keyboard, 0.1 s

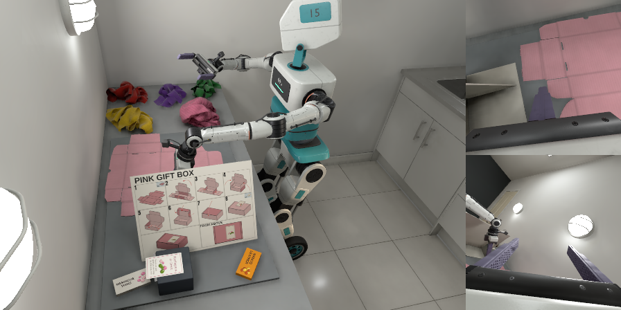R -160 686 1484, -45 -32 -83, -71 -43 55, 128. L -198 966 970, -38 92 -6, -15 0 99, 0. Base. Camera 1932, 4 63 78, 100 -6 0

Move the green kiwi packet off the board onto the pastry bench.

R> d1 f2 s15 k5 q5 l11
